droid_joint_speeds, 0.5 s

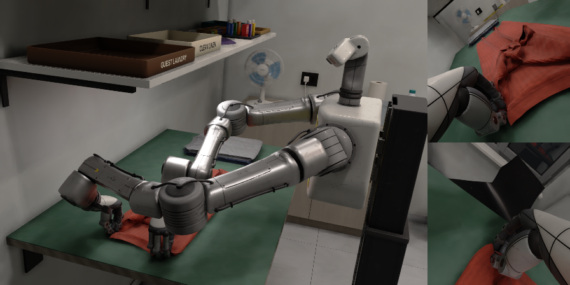R joints 89 -5 -88 76 83 -43 7, 465 352 16, 1 -9 -100, -7 99 -9, 6, tips 18 43 131, 24 65 134, 6 67 134, -11 64 131. L joints 53 59 -49 74 118 -74 -75, 664 336 17, 0 -11 -99, 0 99 -11, 4, tips 18 -44 131, 24 -63 133, 6 -65 134, -11 -64 131. Torso joints 663. Base. Camera -5 1284 720, 33 -88 -33, -93 -37 6

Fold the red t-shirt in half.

[0.03, 0.02, -0.03, 0.02, 0.03, 0.01, 0.01, 0.99, 0.005, 0.038, -0.015, -0.002, -0.023, -0.008, 0.000, -0.015, -0.004, 0.000, -0.006, 0.000, 0.00, -0.01, 0.00, -0.01, 0.01, -0.01, 0.01, 1.00, 0.005, -0.033, -0.014, -0.003, 0.021, -0.007, 0.000, 0.012, -0.005, 0.000, 0.007, 0.000, 0.000, 0.000, 0.000, 0.000]
